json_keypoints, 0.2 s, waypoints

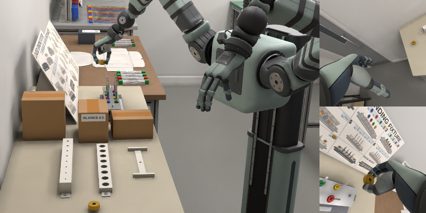R 294 -617 167, -1 -1 -100, 71 -71 0, 23, tips 12 19 105, 20 56 105, 5 54 105, -8 36 47. L 470 381 330, 0 0 -100, -97 -23 0, 81, tips 13 10 103, 18 -89 104, 3 -89 105, -11 -90 102. Base. Camera 1187 1308 718, -49 -81 -33, -86 51 4
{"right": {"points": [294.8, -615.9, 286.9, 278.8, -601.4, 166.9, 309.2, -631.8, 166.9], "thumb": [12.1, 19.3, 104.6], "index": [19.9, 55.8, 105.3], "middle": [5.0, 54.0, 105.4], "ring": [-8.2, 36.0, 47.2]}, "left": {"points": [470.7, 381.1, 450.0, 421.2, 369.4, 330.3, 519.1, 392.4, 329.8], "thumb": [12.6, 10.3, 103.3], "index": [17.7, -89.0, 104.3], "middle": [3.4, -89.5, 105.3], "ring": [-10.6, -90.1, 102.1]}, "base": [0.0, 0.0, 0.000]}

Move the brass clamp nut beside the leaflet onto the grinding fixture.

{"right": {"points": [298.2, -571.4, 294.4, 286.9, -560.9, 174.5, 307.7, -580.3, 174.2], "thumb": [13.3, 32.4, 101.8], "index": [18.9, 49.0, 103.5], "middle": [5.0, 48.2, 103.4]}, "left": {"points": [470.7, 381.5, 449.9, 421.2, 369.7, 330.2, 519.1, 392.6, 329.6]}, "base": [0.1, 0.2, 0.000]}
